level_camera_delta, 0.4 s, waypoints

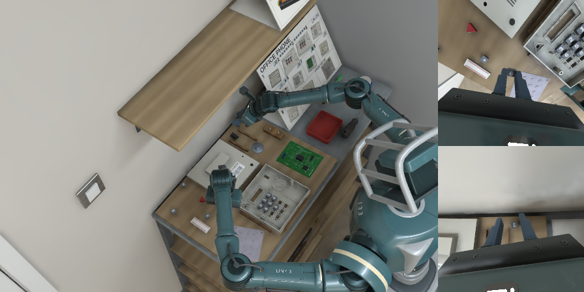R -46 1568 1205, -58 76 28, 44 0 90, 35. L -92 1547 798, 0 100 0, 98 0 -20, 17. Base. Camera 1639, -6 82 57, 100 8 0

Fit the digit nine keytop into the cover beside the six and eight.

R500500500 L548500505499571500494 B500500500
